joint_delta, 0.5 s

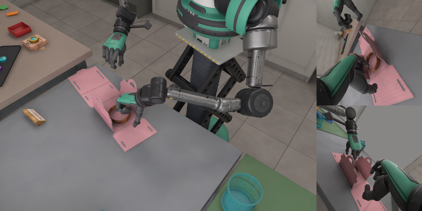R joints 37 68 -56 138 24 -37 45, 412 -79 119, 34 27 -90, 71 56 43, 22, tips 16 21 107, 17 73 108, 6 44 75, -10 40 66, -21 39 59. L joints 29 35 -28 105 65 -73 -60, 485 113 51, 33 -1 -95, -4 100 -2, 40, tips 16 -10 123, 15 -85 125, 6 -43 74, -10 -40 66, -21 -39 59. Torso joints 328. Base. Camera 754 658 762, -40 -55 -73, -80 60 0

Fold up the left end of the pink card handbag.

R500500500500500500500501t500500500i500500500m500500500r500500500l500500500 L487540550440589469478472t501478481i503522480m500500497r500500497l501500497 B500500500
